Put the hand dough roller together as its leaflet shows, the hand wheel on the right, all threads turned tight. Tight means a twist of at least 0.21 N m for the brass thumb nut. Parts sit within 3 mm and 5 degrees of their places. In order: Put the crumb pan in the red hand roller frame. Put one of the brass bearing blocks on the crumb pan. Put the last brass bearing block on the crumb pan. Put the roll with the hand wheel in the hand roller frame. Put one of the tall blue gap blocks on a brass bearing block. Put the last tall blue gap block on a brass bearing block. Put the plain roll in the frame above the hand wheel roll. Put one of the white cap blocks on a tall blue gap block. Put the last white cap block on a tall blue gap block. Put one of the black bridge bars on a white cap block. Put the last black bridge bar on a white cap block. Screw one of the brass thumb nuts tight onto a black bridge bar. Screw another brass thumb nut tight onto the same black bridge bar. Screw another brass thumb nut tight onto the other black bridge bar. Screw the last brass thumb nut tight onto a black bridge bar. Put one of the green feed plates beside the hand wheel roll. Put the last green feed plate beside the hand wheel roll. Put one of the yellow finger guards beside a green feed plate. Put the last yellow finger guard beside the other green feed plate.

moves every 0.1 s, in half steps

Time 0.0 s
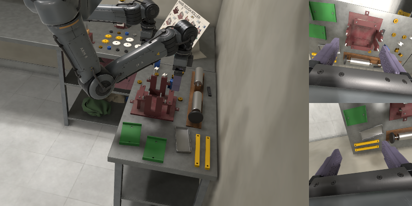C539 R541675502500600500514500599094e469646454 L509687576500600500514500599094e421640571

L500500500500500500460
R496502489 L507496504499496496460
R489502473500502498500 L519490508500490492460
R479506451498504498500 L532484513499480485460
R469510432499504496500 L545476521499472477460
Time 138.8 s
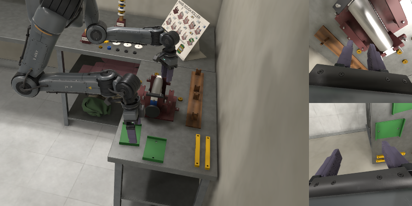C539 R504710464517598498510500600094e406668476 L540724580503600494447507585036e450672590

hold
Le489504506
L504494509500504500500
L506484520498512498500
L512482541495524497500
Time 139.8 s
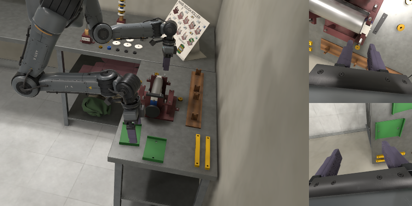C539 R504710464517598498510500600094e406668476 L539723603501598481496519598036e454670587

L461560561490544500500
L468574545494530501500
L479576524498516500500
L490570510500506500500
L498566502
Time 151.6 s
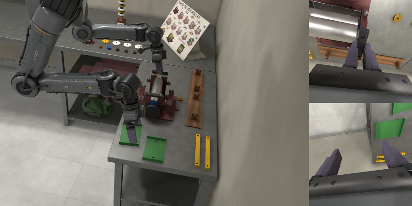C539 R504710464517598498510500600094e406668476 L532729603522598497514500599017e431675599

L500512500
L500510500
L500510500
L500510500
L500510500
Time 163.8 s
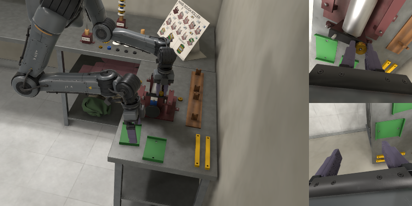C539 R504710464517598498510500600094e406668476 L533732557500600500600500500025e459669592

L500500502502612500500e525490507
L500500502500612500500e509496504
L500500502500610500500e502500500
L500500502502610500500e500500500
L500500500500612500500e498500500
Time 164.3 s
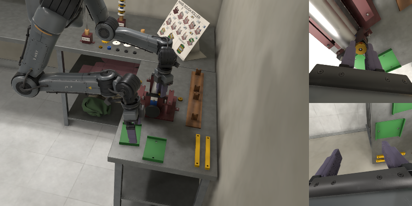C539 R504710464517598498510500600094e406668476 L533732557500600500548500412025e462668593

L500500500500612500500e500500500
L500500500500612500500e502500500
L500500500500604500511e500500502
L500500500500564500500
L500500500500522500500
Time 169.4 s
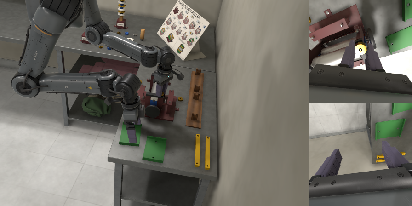C539 R504710464517598498510500600094e406668476 L533732557500600500428500431027e451671587

L500500502500612500500
L500500502500612500500
L500500502502612500500
L500500502502612500500
L500500502500614500500
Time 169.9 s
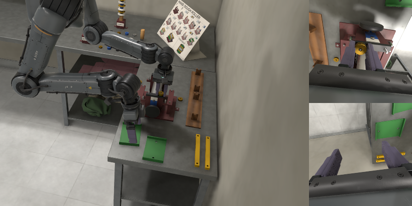C539 R504710464517598498510500600094e406668476 L533732557500600500404500529027e449672590

L500500502500614500500
L500500502502612500500
L500500500502612500500
L502500500500612500500
L502500500500612500500e520494502
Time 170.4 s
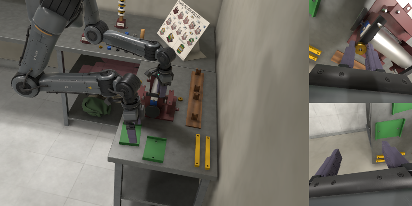C539 R504710464517598498510500600094e406668476 L533732557500600500480500598027e449672590

L502500500502610500500
L502500500502610500500
L502500500500610500500
L500500500500612500500
L500500500500612500500
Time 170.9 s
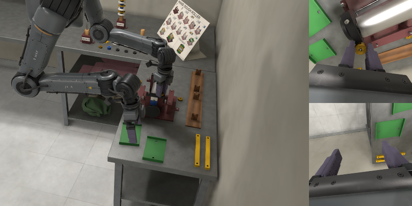C539 R504710464517598498510500600094e406668476 L533732557500600500576500566027e456670591

L500500500500612500500
L500500500500610500500
L500500500500610500500e527490510
L500500500500612500500e511496506
L500500500500612500500e502498502
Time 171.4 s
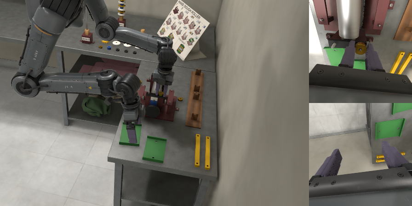C539 R504710464517598498510500600094e406668476 L533732557500600500594500466027e462668593

L500500500500610500500e498500500
L500500500500612500500e500500500
L500500500500612500500e500500500
L500500500500610500500e500500500
L500500500500604500510e498500500
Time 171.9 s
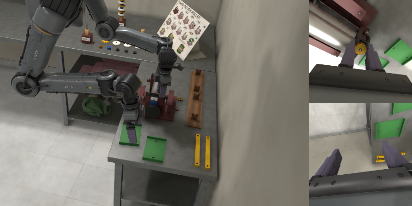C539 R504710464517598498510500600094e406668476 L533732557500600500527500404027e462668593

L500500500500566500509
hold
hold
L498500500500492500500
L500500500500452500500
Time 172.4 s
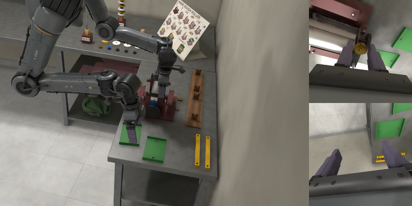C539 R504710464517598498510500600094e406668476 L533732557500600500505500400036e462668593

L500500500500410500500
L500500500500390500500
L500500500500386500500
L500500498500388498500
L500500498500388498500
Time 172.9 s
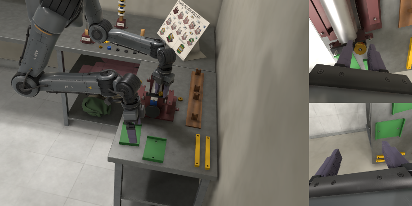C539 R504710464517598498510500600094e406668476 L533733557500600500589500455036e454671591

L500500500500388500500
L502500500500390500500
L500500500500388500500
L500500502502388500500
L500500502502388500500
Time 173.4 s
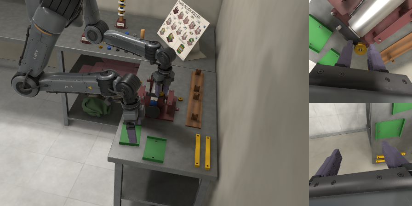C539 R504710464517598498510500600094e406668476 L533732557500600500582500557036e450672590

L502500500500388498500
L500500500500388498500
L500500500500388500500
L500500500500388500500
L500500500500388500500
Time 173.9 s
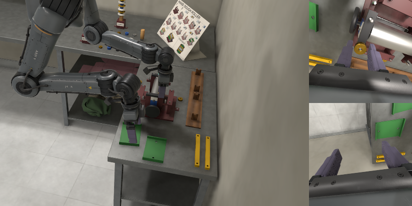C539 R504710464517598498510500600094e406668476 L533732557500600500489500599036e449672589

L500500500500388500500
L500500500500388500500
L500500500502388500500
L500500500502396500484
L500500500500436500500
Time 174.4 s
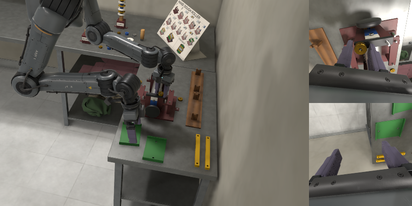C539 R504710464517598498510500600094e406668476 L533732557500600500410500543036e452671586

L500500500500478500500
hold
hold
hold
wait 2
L500500500500548500500
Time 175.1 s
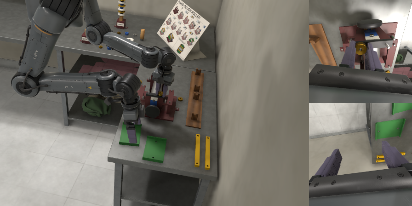C539 R504710464517598498510500600094e406668476 L533733557500600500408500540025e452670586

L500500500500596500500
L500500500500612500500
L500500500500614500500
L500500500500616500500
L500500500500614500500
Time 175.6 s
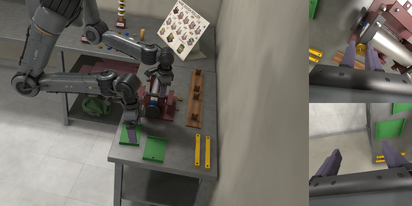C539 R504710464517598498510500600094e406668476 L533733557500600500474500596025e449672589

L500500500500614500500
L500500500500614500500
L500500500500612500500
L500500500500612500500
L500500500500612500500
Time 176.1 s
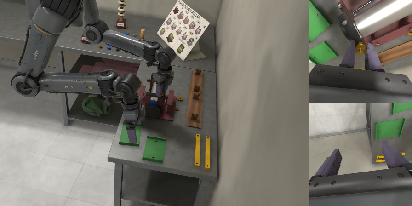C539 R504710464517598498510500600094e406668476 L533733557500600500580500560025e449672591

L500500500500612500500
L500500500500612500500
L500500500500612500500
L500500500502612500500
L500500500502612500500e518496502
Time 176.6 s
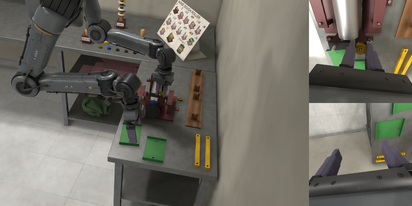C539 R504710464517598498510500600094e406668476 L533733557500600500591500458025e454671591

L500500500500612500500
L500500500500612500500
L500500500502614500500
L500500500500606500511
L500500500500564500500
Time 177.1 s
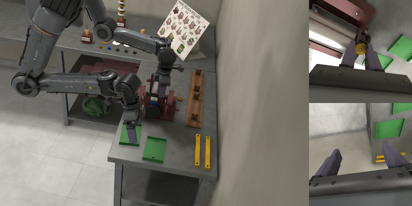C539 R504710464517598498510500600094e406668476 L533733557500600500507500400025e461668593

L500500500502520500500
hold
hold
L500500502500500500500
L500500500500492500500
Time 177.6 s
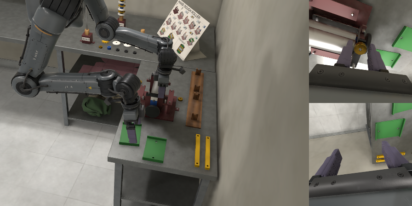C539 R504710464517598498510500600094e406668476 L533733557500600500498500400036e462668593

L500500500500452500500
L500500500500410500500
L500500500500392500500
L500500498500388498500
L500500498500388498500
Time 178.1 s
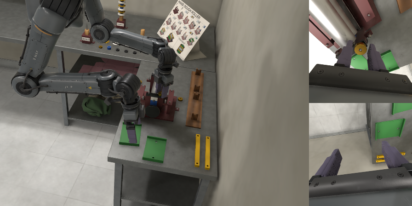C539 R504710464517598498510500600094e406668476 L533733557500600500569500428036e456670591

L500500500500388500500
L500500500500390500500
L502500500502390498500
L500500502502388500500
L500500500500388500500
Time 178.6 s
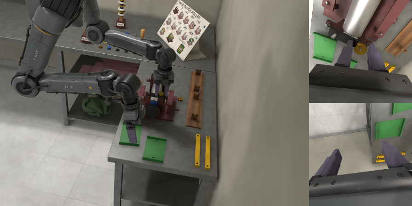C539 R504710464517598498510500600094e406668476 L533733557500600501599500516036e450672590

L502500500500390498500
L500500500500390498500
L500500500500390500500
L500500500500388500500
L502500500500388500500
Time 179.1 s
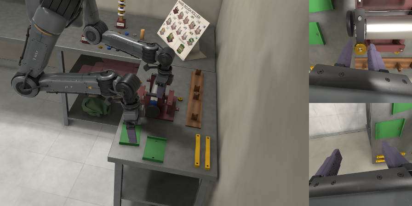C539 R504710464517598498510500600094e406668476 L533733557500600500523500597036e449672590

L500500502500390500500
L500500500500390500500
L500500500502388500500
L500500500502388500500
L500500500500388500500
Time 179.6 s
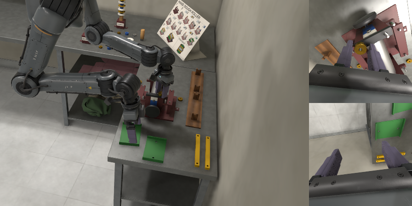C539 R504710464517598498510500600094e406668476 L533733557500600500426500567036e451671587

L500500500500390500500
L500500500500398500484
L500500500502436498500
L500500500502478500500
hold
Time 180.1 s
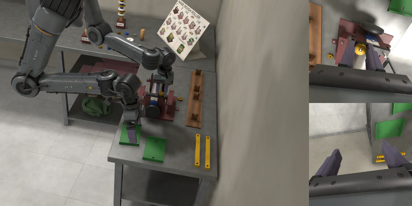C539 R504710464517598498510500600094e406668476 L533733557500600500400500502026e454670583

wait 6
L500498502
hold
hold
L502498502500548500500
L502498502500596500500
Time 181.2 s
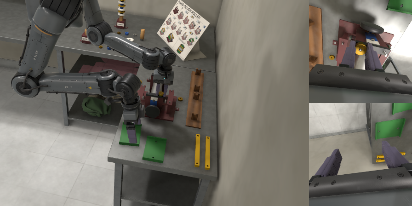C539 R504710464517598498510500600094e406668476 L533733557500600500401500516025e453670584

L502498502500612500500
L502498502500612500500
L502498502500612500500
L502498502500614500500
L502498502500614500500
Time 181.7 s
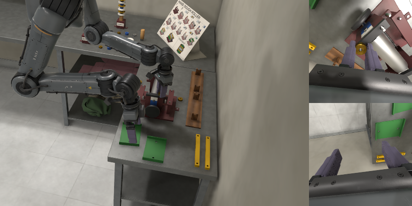C539 R504710464517598498510500600094e406668476 L533733557500600500466500594025e450672589

L502498502500614500500
L502498502500614500500
L502498502500614500500
L502498502500614500500
L502498502500614500500
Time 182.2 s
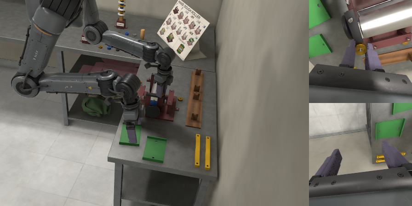C539 R504710464517598498510500600094e406668476 L533733557500600500566500575025e449672590

L502498502500614500500
L502498502500614500500
L502498500500614500500
L500498500502612500500
L500498502502614500500
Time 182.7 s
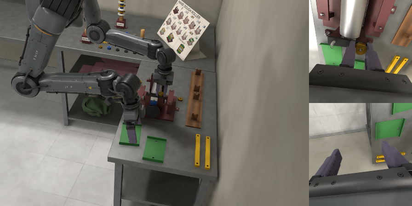C539 R504710464517598498510500600094e406668476 L533733557500600500598500478025e452671591

L500498502500614500500
L500498502500614500500
L500498502500614500500
L500498502502614500500
L500500502502604500511e531488510
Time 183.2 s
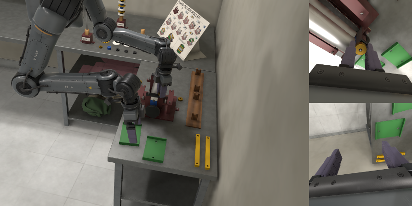C539 R504710464517598498510500600094e406668476 L533733557500600500537500407025e461669593

L500498502500564500500
L500498502500524500500
hold
hold
hold
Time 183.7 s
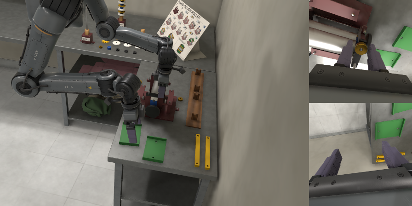C539 R504710464517598498510500600094e406668476 L533733558500600500498500400036e463668594

L500502500500492500500
L500502500500450500500
L500500500502408500500
L498500498502390500500
L500500500500386498500
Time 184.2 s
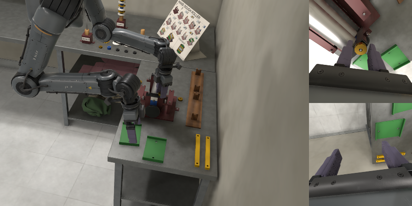C539 R504710464517598498510500600094e406668476 L533733557500600500543501410036e458670591

L500500500500386498500
L500500500500386500500
L500500498500388500500
L502498500500388498500
L502500502500386498500
